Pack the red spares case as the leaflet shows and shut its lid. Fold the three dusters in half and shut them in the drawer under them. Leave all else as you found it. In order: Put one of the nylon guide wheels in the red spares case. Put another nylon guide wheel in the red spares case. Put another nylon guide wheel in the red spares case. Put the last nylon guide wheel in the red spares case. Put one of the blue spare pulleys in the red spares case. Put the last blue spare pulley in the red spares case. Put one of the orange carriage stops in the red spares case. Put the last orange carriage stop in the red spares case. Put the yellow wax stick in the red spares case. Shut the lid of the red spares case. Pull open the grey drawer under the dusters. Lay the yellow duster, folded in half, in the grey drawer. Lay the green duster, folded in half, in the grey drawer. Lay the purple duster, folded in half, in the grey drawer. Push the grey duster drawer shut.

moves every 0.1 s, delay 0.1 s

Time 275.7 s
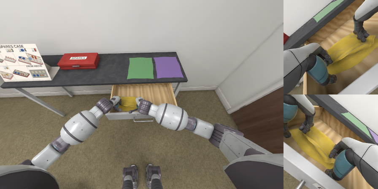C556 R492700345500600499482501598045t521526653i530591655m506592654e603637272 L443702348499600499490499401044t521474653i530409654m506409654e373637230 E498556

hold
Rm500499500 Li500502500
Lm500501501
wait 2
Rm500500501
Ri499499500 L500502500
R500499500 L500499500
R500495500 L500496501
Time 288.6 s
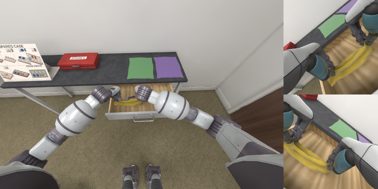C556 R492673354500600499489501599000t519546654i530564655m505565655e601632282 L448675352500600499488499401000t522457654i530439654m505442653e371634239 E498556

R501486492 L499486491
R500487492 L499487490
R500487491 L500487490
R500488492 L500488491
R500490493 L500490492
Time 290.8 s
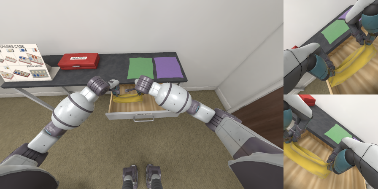C556 R493661365501600498489502599000t519546654i530564655m505565655e599627290 L448662363500600498488498401000t522457654i530439654m505442653e373632251 E498556

R504486487 L504488485
R504455430e518501486 L503455429
R502473457e511499492 L501473456
R499522535e491498508 L499523534500500500500
R498536556 L499537556
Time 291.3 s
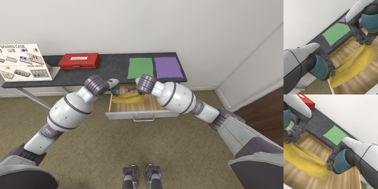C555 R493657364500600500489500599000t519546654i530564655m505566655e601627294 L449658361500600500488500401000t522457654i530439654m505442653e373633254 E498556

R501497495 L500497495
R503464441e515501487 L501464440e474489470
R502488466e507501492 L501489465
R499530516e495504499 L500530516
R500539518e498507494 L500539518
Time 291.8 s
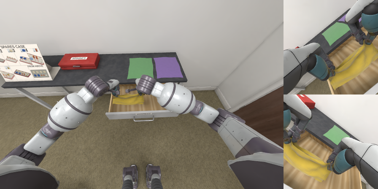C555 R494659360500600500489500599000t519546654i530564655m505566655e601628293 L449660358500600500488500401000t522457654i530439654m505442653e371633252 E498556

R501519490e506507487 L500520489
R502501468e509505485 L501502468
R501495465 L502495466
R501496481 L501496481
hold
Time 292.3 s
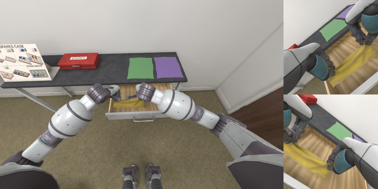C556 R494662348500600500489500599000t519546654i530564655m505566655e604631284 L450663346500600500488500401000t522457654i530439654m505442653e368633240 E498556

hold
hold
R500499498
hold
hold
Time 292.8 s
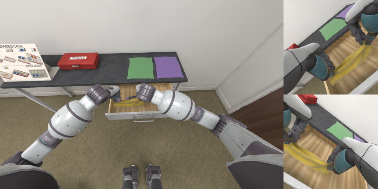C556 R494663348500600499489501599000t519546654i530564655m505566655e604630282 L450664345500600499488499401000t522457654i530439654m505442653e368632239 E498556

hold
hold
hold
hold
hold
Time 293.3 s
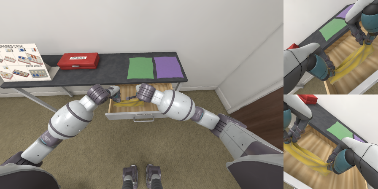C556 R494663347500600499489501599000t519546654i530564655m505566655e604630282 L450664345500600499488499401000t522457654i530439654m505442653e368632238 E498556

hold
hold
hold
hold
hold
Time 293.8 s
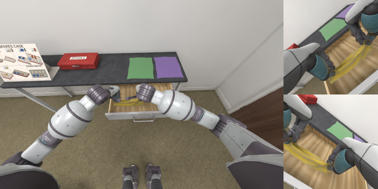C556 R494663347500600499489501599000t519546654i530564655m505566655e604630282 L450664345500600499488499401000t522457654i530439654m505442653e368632238 E498556

hold
hold
hold
hold
R500502498 L500502498
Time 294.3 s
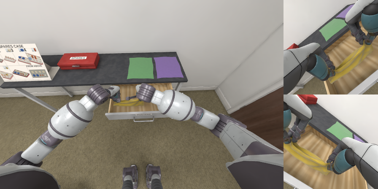C556 R494663347500600499489501599000t519546654i530564655m505566655e604630282 L450664345500600499488499401000t522457654i530439654m505442653e368632238 E498556

R501504496 L500504496
R501506493 L500506493
R501507491 L501507491
R501510489 L501509489
R502511489 L501511488
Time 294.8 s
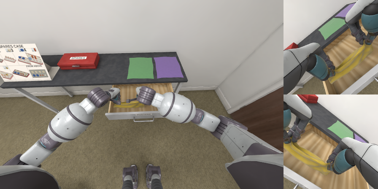C556 R495666343500600499489501599000t519546654i530564655m505566655e605632279 L451667341500600499488499401000t522457654i530439654m505442653e368633234 E498556

R502512490 L501513490
R501513492 L501514493
R501514498 L501514498
R501513504e501500500 L500513503
R500510510e500498504 L500510510
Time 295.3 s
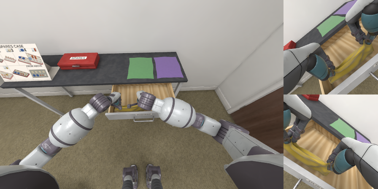C556 R495673341500600499489501599000t519546654i530564655m505566655e607633275 L451675338500600499488499401000t522457654i530439654m505442653e369634230 E498556

R500508514 L500507515
R500506516 L500506516
R500506517 L500506516
R500505517 L500506516
R500506516 L499506516
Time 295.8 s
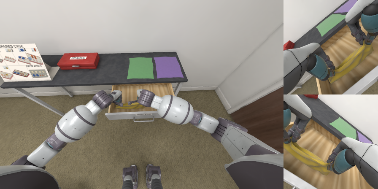C556 R495677350500600499489501599000t519546654i530564655m505566655e605633278 L451678347500600498488498401000t522457654i530439654m505442653e372636235 E498556

R500507515 L499507516
R500507515 L499507516
R500508515 L500508515
R499508515e497498506 L500508514
R499508515e497497507 L499508515
